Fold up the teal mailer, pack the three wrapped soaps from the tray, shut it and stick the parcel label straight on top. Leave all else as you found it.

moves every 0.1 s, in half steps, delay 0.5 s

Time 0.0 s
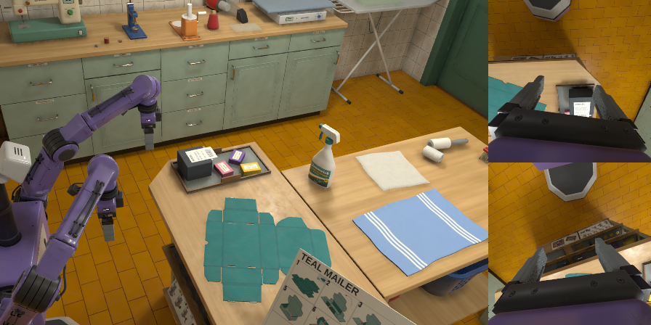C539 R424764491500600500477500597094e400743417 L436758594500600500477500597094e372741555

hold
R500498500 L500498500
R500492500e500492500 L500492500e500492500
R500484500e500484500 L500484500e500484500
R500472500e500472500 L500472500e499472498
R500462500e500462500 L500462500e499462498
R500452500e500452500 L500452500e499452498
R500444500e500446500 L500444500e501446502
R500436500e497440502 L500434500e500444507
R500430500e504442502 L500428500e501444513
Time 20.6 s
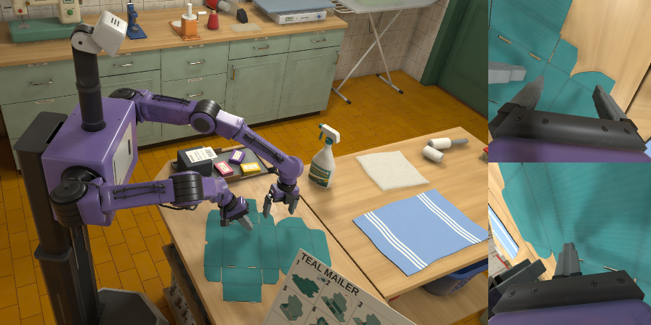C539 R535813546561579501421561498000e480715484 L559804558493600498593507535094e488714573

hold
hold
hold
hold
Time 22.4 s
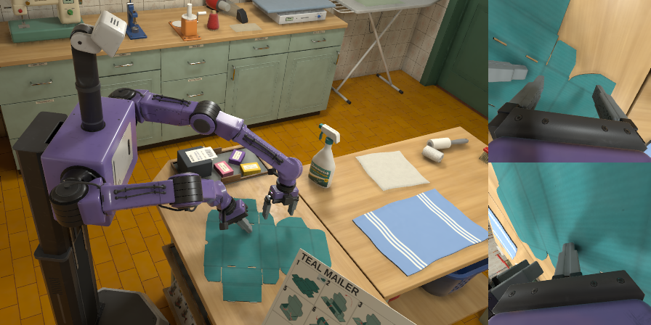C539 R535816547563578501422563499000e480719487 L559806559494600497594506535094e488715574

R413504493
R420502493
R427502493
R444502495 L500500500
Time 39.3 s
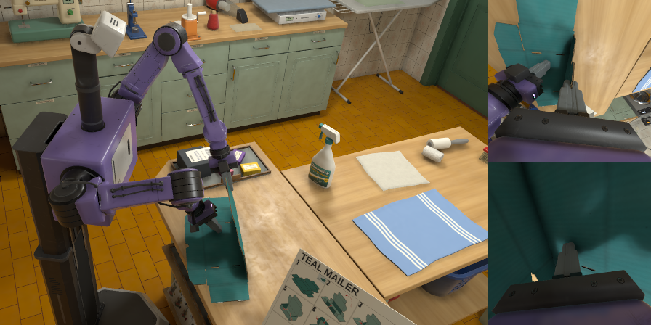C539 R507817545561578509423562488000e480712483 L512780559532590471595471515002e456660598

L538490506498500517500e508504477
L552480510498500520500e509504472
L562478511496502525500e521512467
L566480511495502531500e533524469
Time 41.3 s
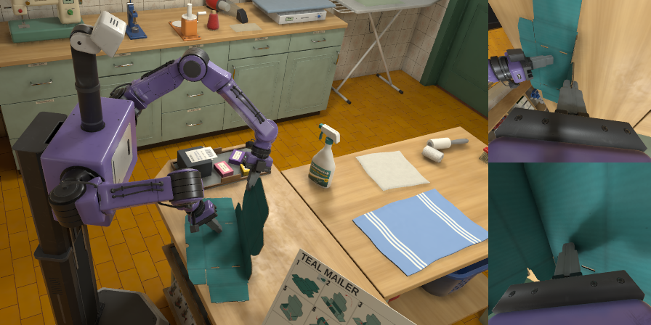C539 R507817545562578509423562488000e480713483 L530781562483592464596524514002e476678593

L503504501
hold
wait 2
L501508502500500500522
L501508506
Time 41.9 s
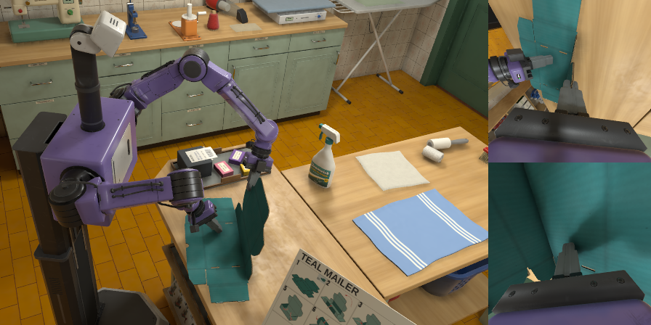C539 R507817545562578509423562488000e480713483 L531781562483592464596524515002e476678593

L503506521
L505502541
L507500565497504499500
L508502578496510493500
L510514577490524478500e493500557
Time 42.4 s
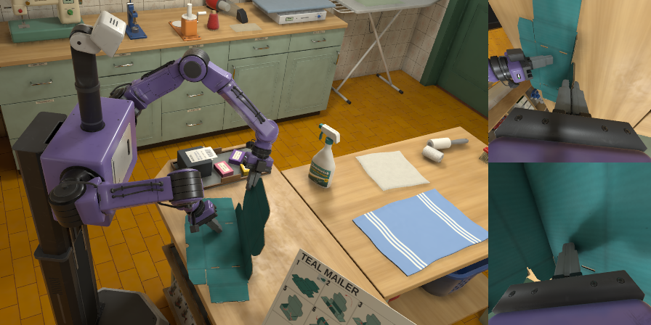C539 R507817545562578510423562488000e480713483 L531781562483592464596524515021e476678593

L509528564485540462500
L509544548479558447500
L508552534476568438500
L509558527473574433500
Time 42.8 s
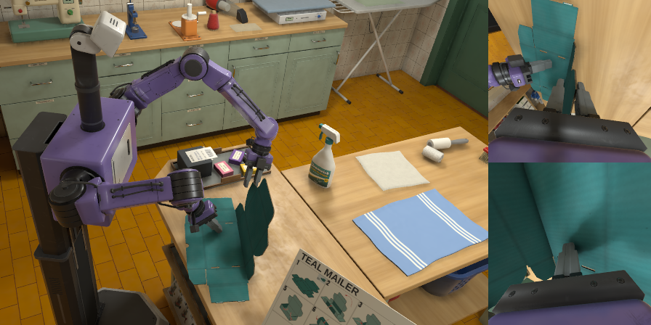C539 R507817545562578510423562488000e480713483 L531781568483592464596524514024e476678596

L508558526472576431500
L507560521473578428500
L507558517472578426500
L504560507472578426500
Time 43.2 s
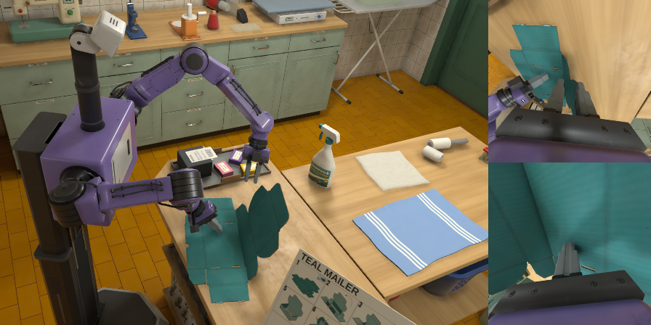C539 R507817545562578510423562488000e480713483 L532785578492591459600504491024e475679606

L504560500471576429500e470634600
L502554496476566438500e471630579
L501546495479554447500e470618561
L500538493482546457500e470616547
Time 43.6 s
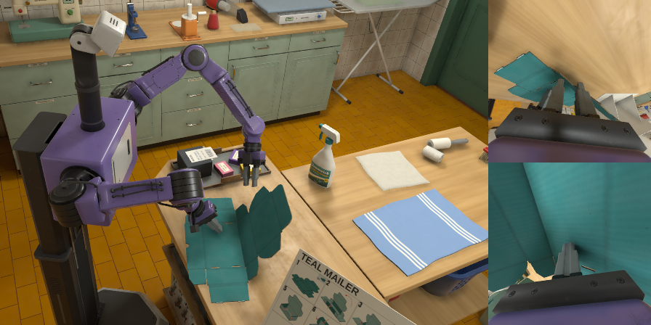C539 R507817545562578510423562488000e480712483 L533794582505584445582466455024e473688625

Re501508502 L499534491483542462500e463624540
L500532493486538467500e458632531
L504528502489528472500e457618522
L504518507494516481500e469580513
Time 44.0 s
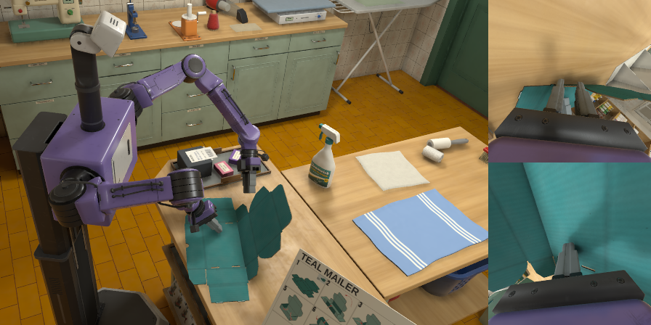C539 R507817545562578510423562488000e480712483 L533803581508572431542434437024e470707641

hold
hold
L504502500
hold
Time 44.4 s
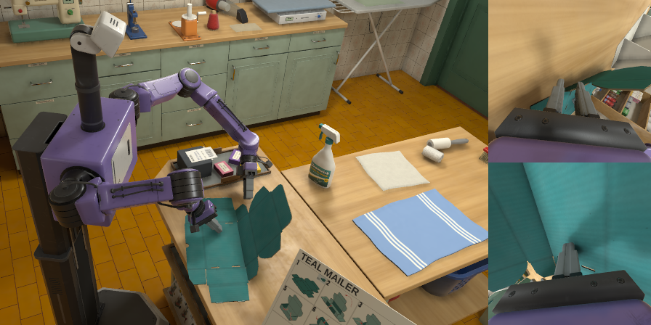C539 R507817545562578510423562488000e480713483 L532808579505564423512423437024e465725647

hold
hold
Le496514500
Le489522502
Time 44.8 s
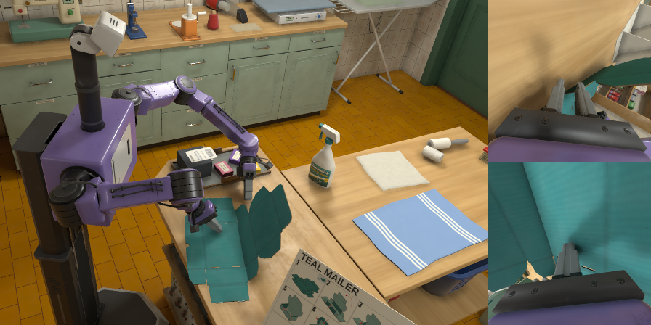C539 R507817545562578510423562488000e480713483 L532809581505562422504421438024e461735649

Le485532502
L503504501500500500476
L505508497e494528497
L509514492e502526492
L516524479e509530483
L518532467498502501500e520526475
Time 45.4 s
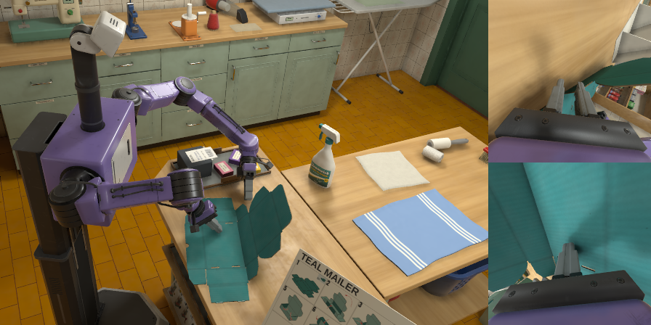C539 R507817545562578510423562488000e480713483 L532809580505562421504421438024e460737649

L511528455e521518476
L498520448500500500500e513510486
L475500457500494500500e488496511
L454484471501488502500
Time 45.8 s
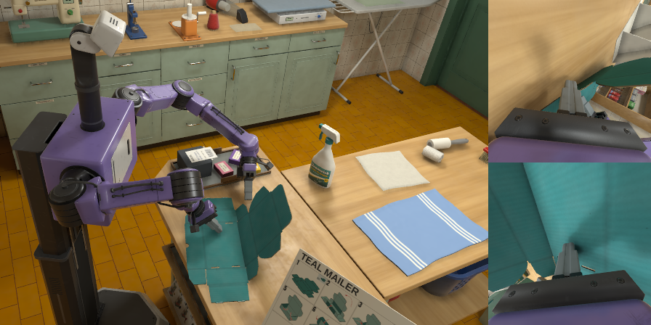C539 R507817545562578510423562488000e480712483 L532810580505562421503421438000e459741649

L439470478500482500500
L433462472500476500500
L438466453500472500500
L449474435500470500500
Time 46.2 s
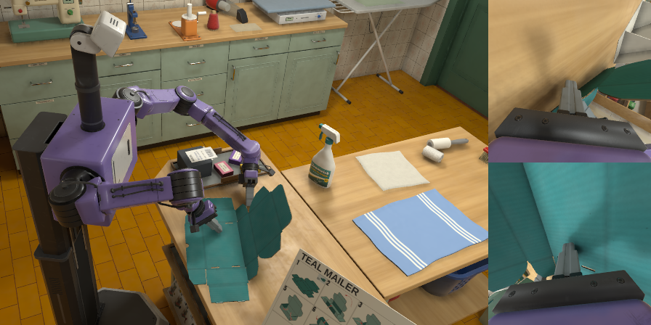C539 R507817545562578510423562488000e480712483 L534814574504561421503421439000e462744646

L470486420498468501500
L490498414498466501500
L511508420498468501500
L525516430498470501500
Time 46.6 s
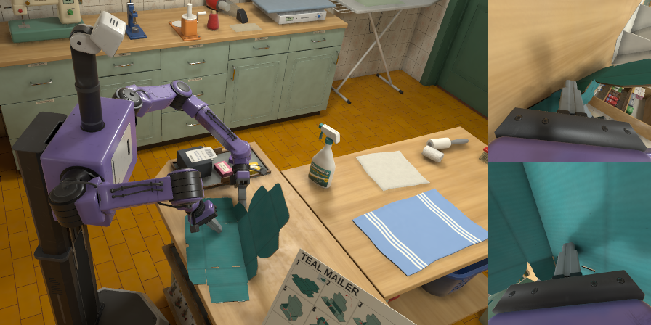C539 R507817545562578510423562488000e480713483 L526811570511562422508421439000e455740651

L531518445498476501500
L530518460498482501500e549490465
L525514476500488500500e528502477
R502514499 L518510487500492500500e514506488
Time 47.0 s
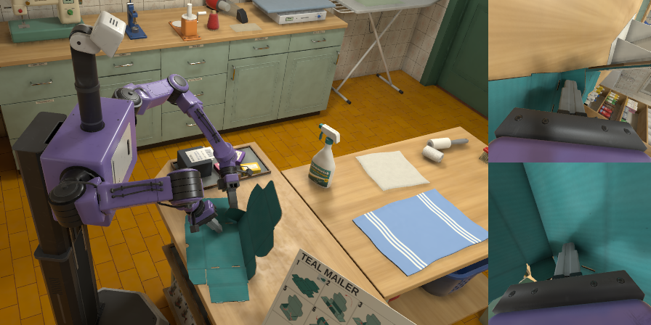C539 R507817545562578510423563488000e480713483 L519808559524562425519422441000e454736654

R503504498 L505502504
R503492498 L490494519
R506480494503506510500 L472484544501500502500
R508470491510516517500 L456472572503500505500
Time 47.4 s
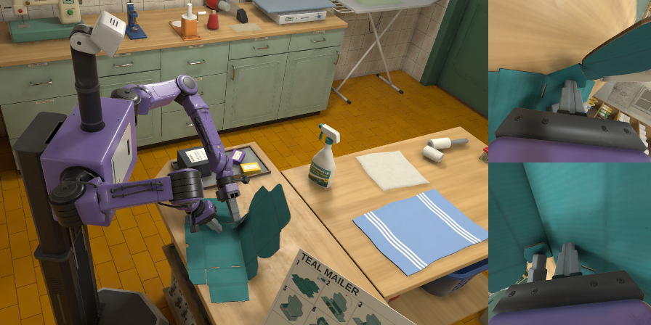C539 R507817545562578510423562488000e480713483 L522810549535562429527421445000e463733648

R508468486522528531500e505480444 L432466583507498517500
R508476482533540546500e508494417 L403466581513496534500
R510486478543550558500 L377476559518492555500
R514494476550556566500 L360484537524486569500
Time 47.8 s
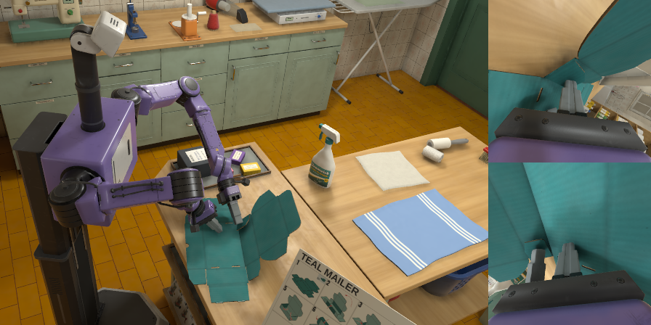C539 R507816545561579510422562488000e480712483 L524810549537561430529421446000e464734647

R517496477552560567500 L362494508524472574500
R517494477552560567500e495544395 L377502483525454568500
R516492479552558567500 L396508463528436560500
R516490479550556566500 L412512447527424551500e580490459
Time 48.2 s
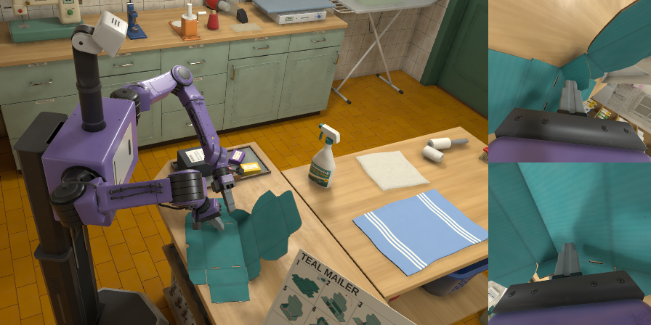C539 R508812543552585510414552503000e480709476 L515806560534566433535425444000e454726655

R519490480550556566500 L420514437529418546500
R519490480550556566500 L422514432528412544500
R520494482549554564500 L423514431528412541500
R516506484543546554500 L429516428529416539500e629496375
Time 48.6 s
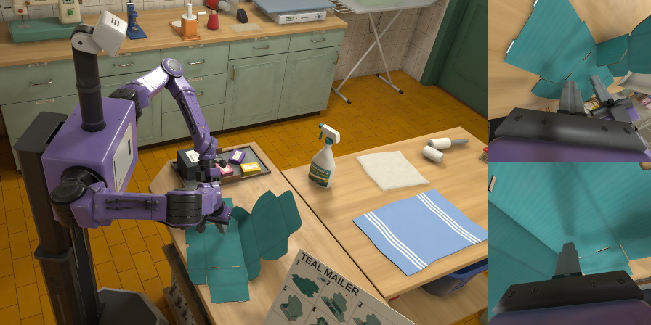C539 R510811540525594522409514540000e481712460 L494804564515582444565449443000e447722659

R514520488533536541500 L443522424531430533500e621500354
R507536492 L466528420532450523500e608504339
R502544496510510513500 L486532420534470515500e591502337
R500542500 L503532425533486509500e568506341
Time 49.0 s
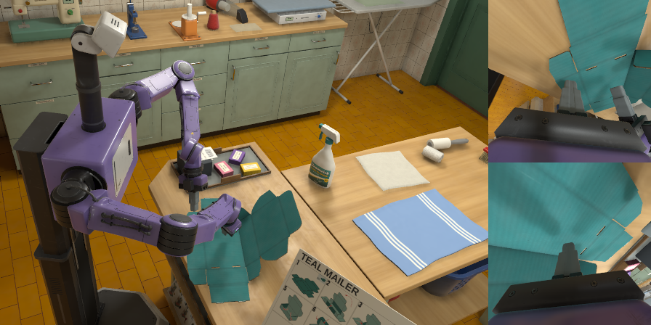C539 R513810537502590543428471563000e478722446 L481806556510592463593478471000e461720651

R498534501501502502500 L507528436526494506500
L508518454518498503500
R498518501 L503512473511500503500
hold
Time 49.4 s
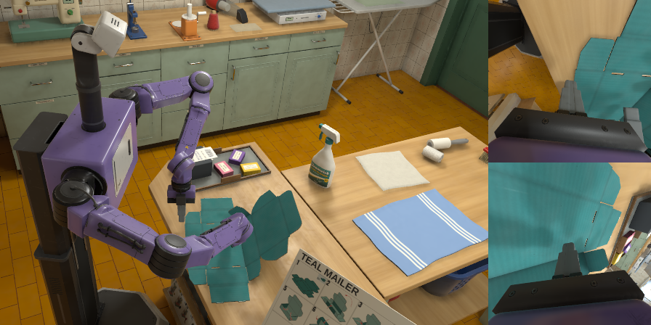C539 R515812534491579561454443568000e475733440 L472809544504598482600498508000e480720630

L502502496
R498514501 L504500500500500500500
hold
hold
